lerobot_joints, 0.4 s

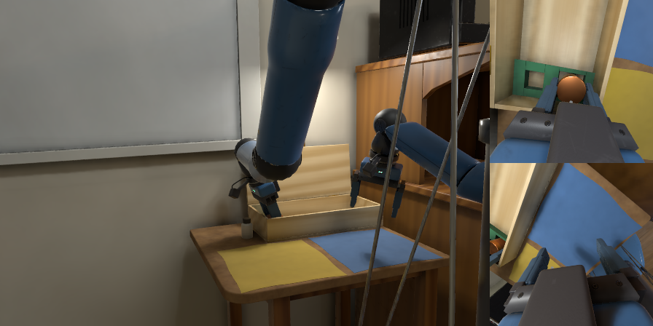R joints -18 -7 127 -5 -106 61, 411 -125 838, 26 0 -97, -68 -71 -18, 94. L joints -7 32 61 20 -90 -83, 616 74 771, 0 -34 -94, -100 0 0, 50. Torso joints 629. Base. Camera -437 484 1107, 95 -29 -14, -30 -95 -3
{"right_j1.pos": -18.3, "right_j2.pos": -6.7, "right_j3.pos": 126.6, "right_j4.pos": -4.7, "right_j5.pos": -105.7, "right_j6.pos": 61.3, "right_grip.pos": 100, "left_j1.pos": -7.0, "left_j2.pos": 31.5, "left_j3.pos": 61.3, "left_j4.pos": 19.8, "left_j5.pos": -90.3, "left_j6.pos": -82.6, "left_grip.pos": 54, "t1.pos": 628.5, "forward.pos": 0.0, "left.pos": 0.0, "turn_left.pos": 0.0}

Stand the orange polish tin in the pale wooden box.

{"right_j1.pos": -18.3, "right_j2.pos": -6.7, "right_j3.pos": 126.6, "right_j4.pos": -4.7, "right_j5.pos": -105.7, "right_j6.pos": 61.3, "right_grip.pos": 100, "left_j1.pos": -7.0, "left_j2.pos": 31.5, "left_j3.pos": 61.1, "left_j4.pos": 19.8, "left_j5.pos": -90.0, "left_j6.pos": -82.7, "left_grip.pos": 64, "t1.pos": 628.6, "forward.pos": 0.0, "left.pos": 0.0, "turn_left.pos": 0.0}
